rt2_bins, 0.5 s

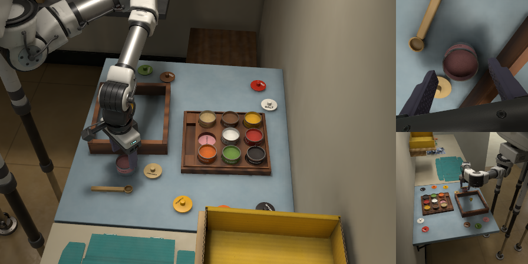R 474 -186 63, -1 0 -100, -59 80 0, 70. Base. Camera 573 -955 1026, 9 65 -75, 99 -11 2

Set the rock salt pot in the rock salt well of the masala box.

0 129 127 106 128 128 128 93 128 128 128
